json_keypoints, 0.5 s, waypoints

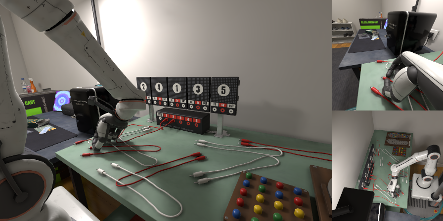R 339 220 785, -45 30 -84, 53 85 2, 0, tips 24 51 155, 27 78 157, 9 61 99, -15 57 89, -30 57 80. Base. Camera 47 -379 1097, 77 58 -28, 59 -81 -6
{"arm": {"points": [392.4, 184.3, 885.9, 333.6, 211.8, 784.4, 344.3, 228.8, 784.8], "thumb": [24.0, 51.1, 154.9], "index": [26.5, 78.2, 156.7], "middle": [9.3, 61.0, 99.4], "ring": [-14.6, 57.0, 88.9], "little": [-29.9, 56.6, 80.3]}, "base": [0.0, 0.0, 0.000]}

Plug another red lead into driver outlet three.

{"arm": {"points": [392.2, 183.9, 879.9, 330.5, 211.4, 780.2, 341.1, 228.4, 780.3], "thumb": [25.3, 61.2, 150.1], "index": [28.0, 69.6, 152.1], "middle": [9.3, 61.4, 91.8], "ring": [-14.3, 58.4, 81.4], "little": [-30.2, 58.5, 74.4]}, "base": [0.0, -0.1, 0.000]}
